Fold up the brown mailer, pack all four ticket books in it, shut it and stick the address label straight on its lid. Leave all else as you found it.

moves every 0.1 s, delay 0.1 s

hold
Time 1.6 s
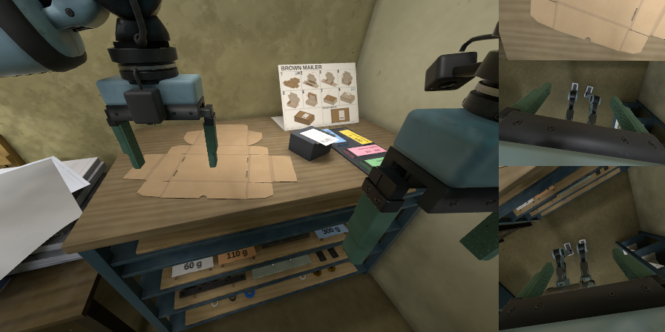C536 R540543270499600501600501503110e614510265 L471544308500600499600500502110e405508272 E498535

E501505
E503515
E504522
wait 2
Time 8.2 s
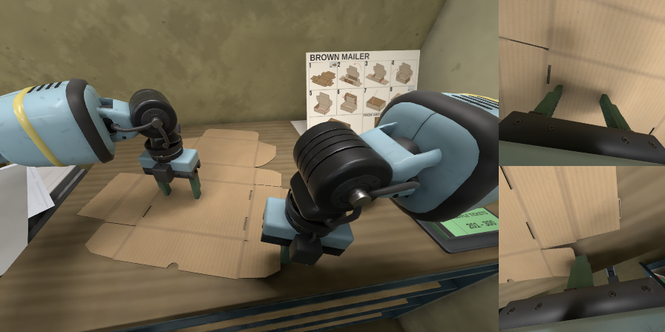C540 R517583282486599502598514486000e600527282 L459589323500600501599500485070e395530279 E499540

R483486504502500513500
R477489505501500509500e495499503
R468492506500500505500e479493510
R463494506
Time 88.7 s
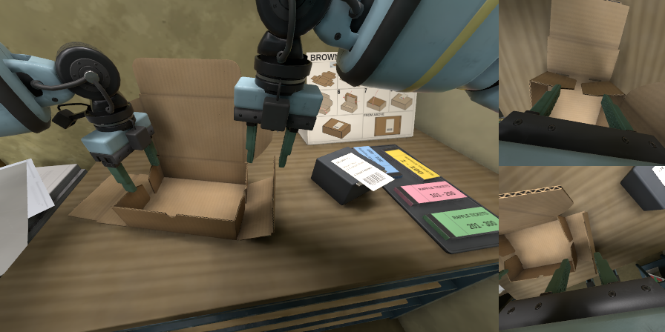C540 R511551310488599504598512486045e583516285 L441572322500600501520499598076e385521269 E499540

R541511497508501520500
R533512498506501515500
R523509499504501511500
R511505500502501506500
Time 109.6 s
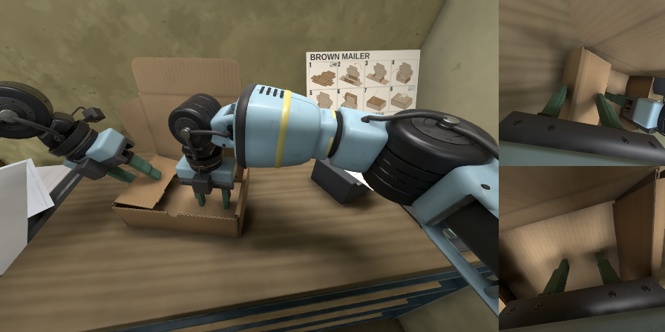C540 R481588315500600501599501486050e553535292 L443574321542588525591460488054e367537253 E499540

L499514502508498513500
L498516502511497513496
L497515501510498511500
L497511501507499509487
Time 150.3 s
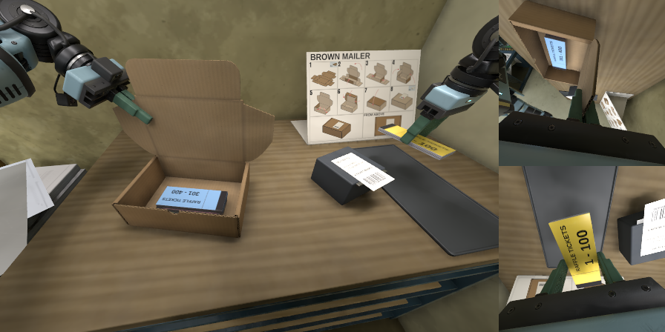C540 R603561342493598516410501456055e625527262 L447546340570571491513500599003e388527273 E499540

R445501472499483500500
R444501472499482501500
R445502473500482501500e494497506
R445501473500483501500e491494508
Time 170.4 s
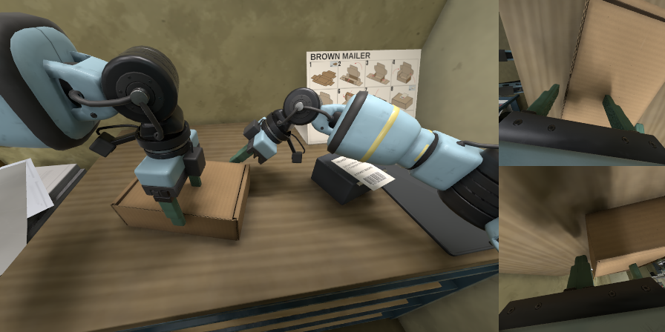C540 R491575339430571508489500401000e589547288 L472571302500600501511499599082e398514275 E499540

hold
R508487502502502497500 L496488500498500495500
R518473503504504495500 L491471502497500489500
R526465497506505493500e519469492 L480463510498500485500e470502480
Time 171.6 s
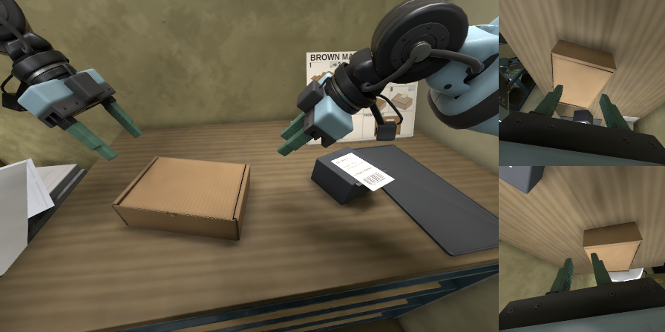C540 R520550322451581532475522406034e612526274 L440551322548588494512500599062e376525262 E499540

R503498497500500499500 L496499503500500499473
R500500499
hold
hold
hold
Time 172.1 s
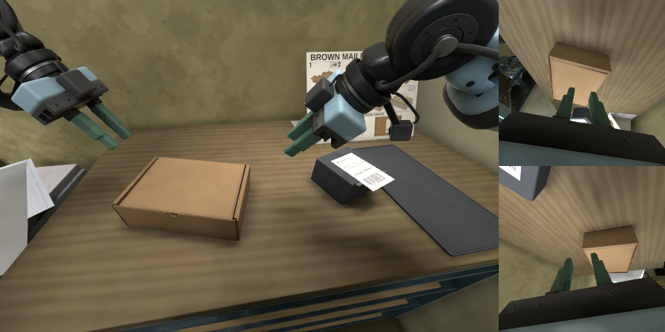C540 R521549320452582533475523406034e614525272 L437550324550586494512500599028e376526261 E499540

B496502499
B486507497
B472514495
B459520493
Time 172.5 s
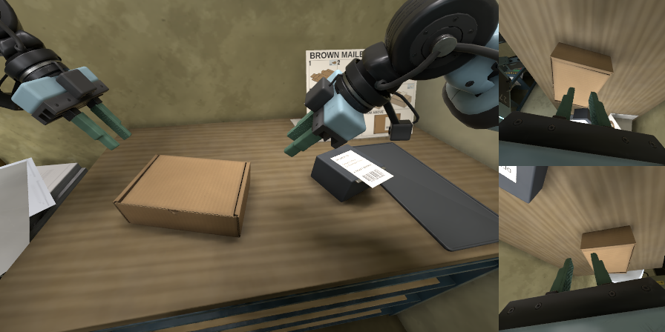C540 R521549320452582532475523406034e614525273 L437550323550587494512500599028e376526261 E499540

B453523491
B455523491
B463519493
B475513495
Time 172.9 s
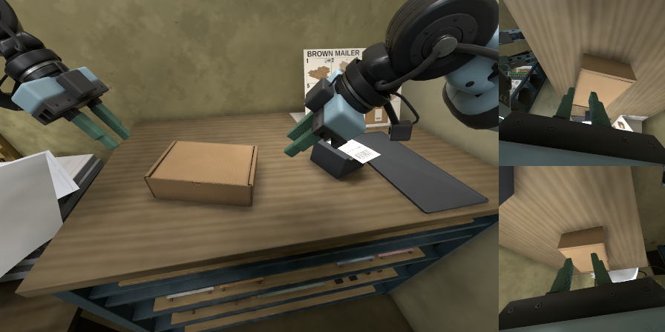C540 R521549320452581533475523406034e615525275 L437550324550586495512500599028e377526264 E499540

R501502503 L501501503 B489505498
R501502503500500500500
hold
hold
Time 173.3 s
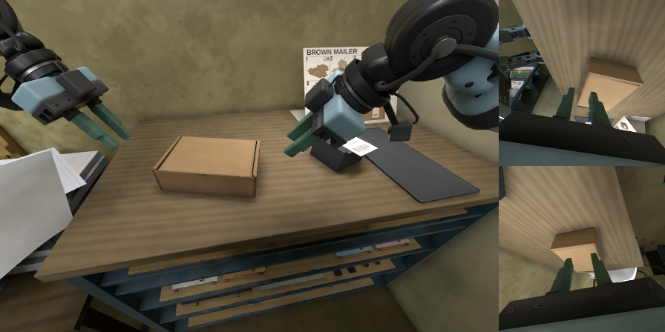C540 R521549320452581533475523406034e614525272 L437550324550586494512500599028e376526261 E499540

hold
hold
hold
hold
R517502500506498498500 L503500513
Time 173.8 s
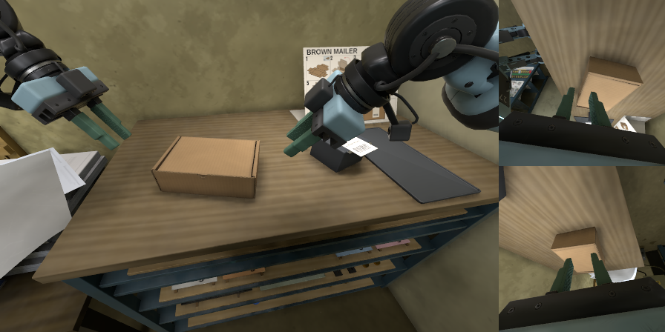C540 R521549320452581533475523406034e614525272 L437550324550586494512500599028e376526261 E499540

R536504501513495496500 L505500527
R550505502517494494500 L509500536
R554506502518493493500 L509500539
R555506502519493493500e539517454 L508500541500499500500
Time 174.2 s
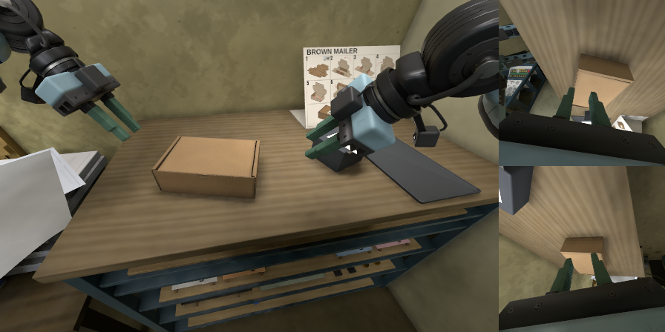C540 R534550321455578543482540410034e624529264 L439550334550586494512500599028e383526269 E499540

R555506502520493493500e536516449 L508500541
R556506501519493493500 L507500533
R556507502519493493500 L505500523
R555508505520492493500 L502500512
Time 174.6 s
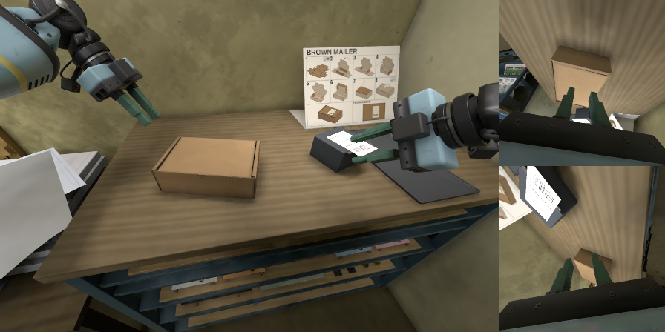C540 R558554321457568560497565424034e639537242 L443551350550586494511501599028e401524280 E499540

R552509509521492493500 L501500505
R546514519521492493500
R539519527520493493500
R527518525515495494500
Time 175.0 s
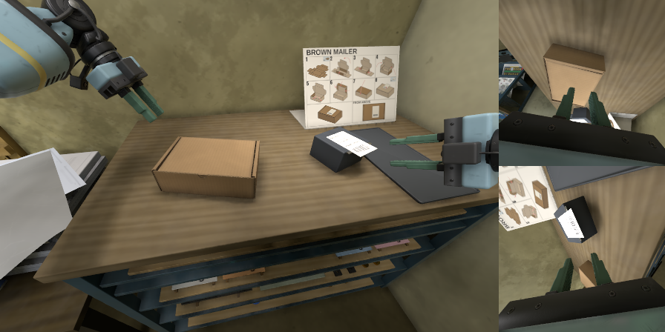C540 R581558325456552573513585448034e646543222 L444551353550586494511500599028e406524283 E499540

R515512517510497496500
R506505509
hold
R500500500500500500500
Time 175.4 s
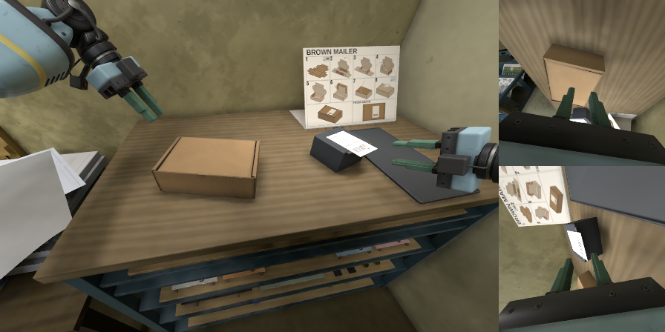C540 R589563333455542579521591463034e646544221 L444551353550586494511500599028e406524282 E499540

hold
hold
R495509506
R490517513
R487516520
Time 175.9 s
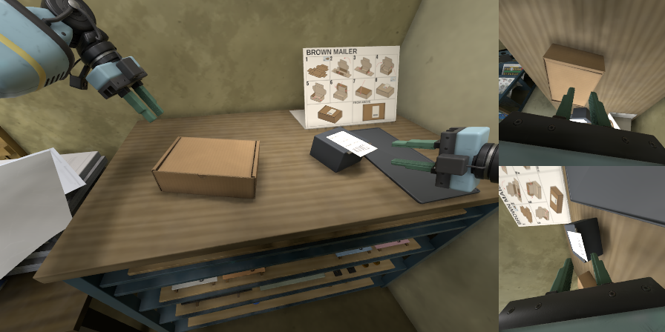C540 R588565334455542579521591463034e646544222 L444551353550586495511500599028e406524283 E499540

R486510523
R487502521e494499525
R490497516
R495496509
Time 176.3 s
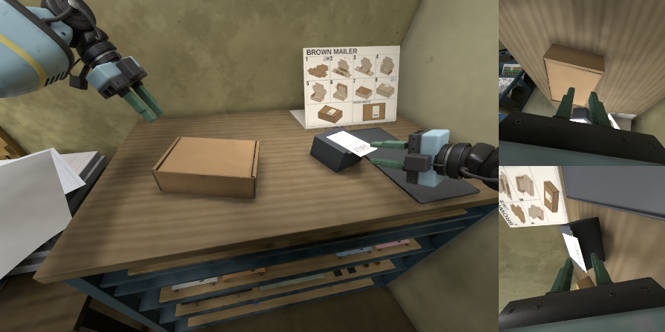C540 R582569343455543578521591463034e643545232 L444550353550586494511500599028e406523282 E499540

hold
hold
R500500500500500500466
hold
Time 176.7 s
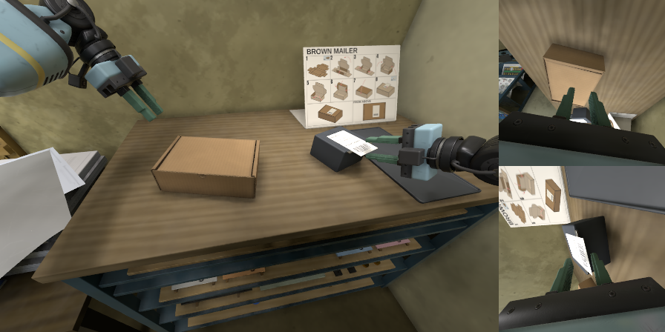C540 R581568345455542579521591463034e643544235 L444550353550586495511500599028e406523282 E499540

hold
hold
hold
hold
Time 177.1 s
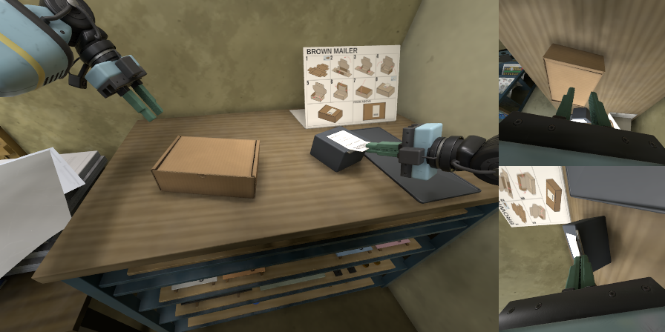C540 R581567345455542579521591464000e643544235 L444550353550586494511500599028e406523282 E499540

R501502499
R500494500
R500484501
R499471502
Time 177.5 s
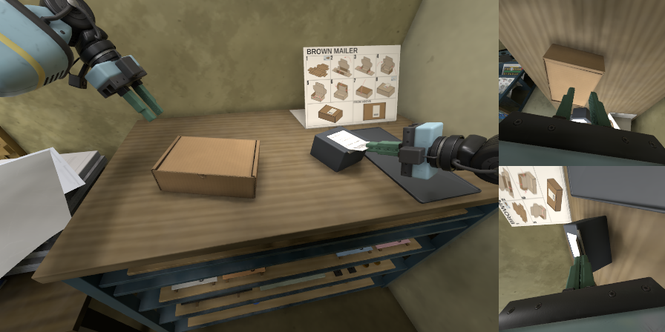C540 R581567345455542579521591464000e643544235 L444550353550586494511500599028e406523282 E499540

R496463502
R485461502500502500500
R473465500500505500500
R460479497500508499500
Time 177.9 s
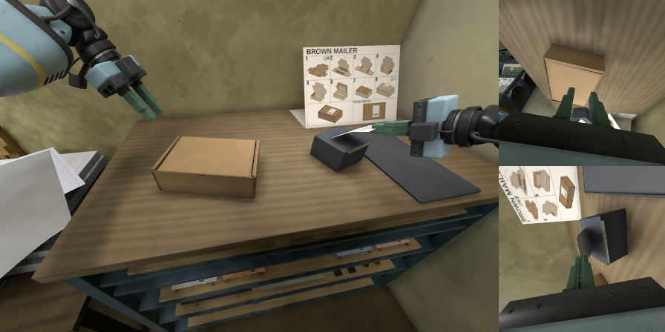C540 R578552346456542579520591463000e641541238 L444550353550586494511500599028e406523282 E499540

R451493493500510499500
R447499492500510500500e481491535
R447500492500511501500
R447500492500511500500
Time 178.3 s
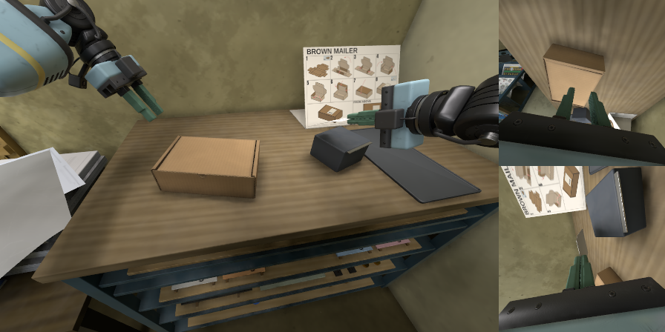C540 R558547344467543584516590460000e635538251 L444550353550586494511500599028e406523282 E499540

R446501492500511500500 L501500499
R446501492500510500500 L510503498501499500500
R447501491500510500500e446489543 L520506496
R447500491500511500500e441486539 L527508495501499500500
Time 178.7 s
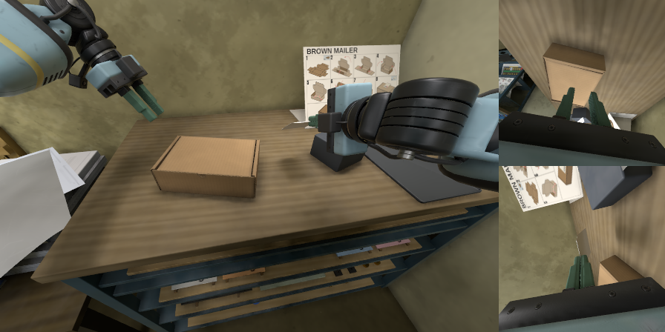C540 R535547341480542588509591459000e618535271 L445550353550587495510500599028e405523282 E499540

R447500492500511499500 L529508495502499500500
R447501491500511499500 L524508495
R447500491501510500500e429489521 L517505496
R447501491500510500500e430477511 L509503498
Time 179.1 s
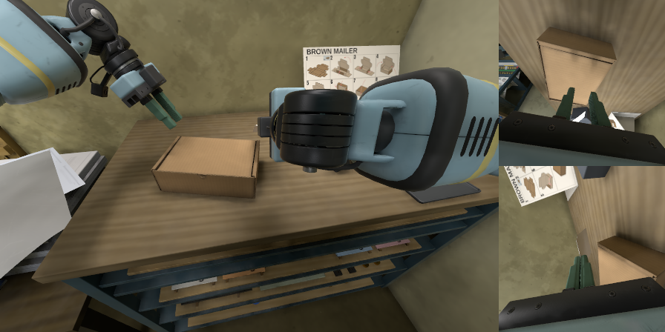C540 R512547338495543590502590457000e591530286 L457554350550587497509498600028e403525281 E499540

R447501492500510500500e428467501
R447504495501508500500e432469494 L500500500
R450508498500505500500e440486493 L500499500
R463509500500502500500
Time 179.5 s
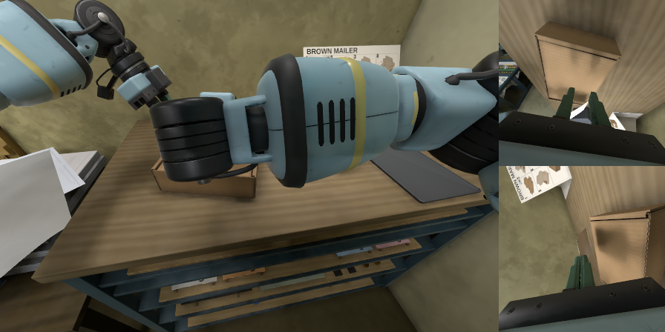C540 R489548335507542590496591458000e561518288 L459555350550587497509498600028e403526282 E499540

R477509502
R490505502
hold
hold
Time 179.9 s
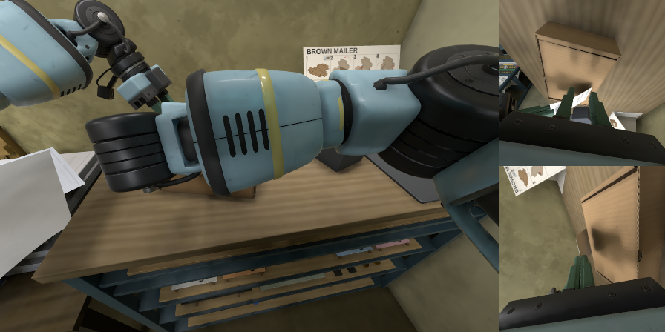C540 R477551336510542590495591458000e548519287 L459555350550587497509498600028e403526282 E499540

R500512497 L518506497e503499501
R499523494 L535512495e507499502
R500527493e495506501 L539516495e510504504
R500526494e494501499 L532517497500499500500
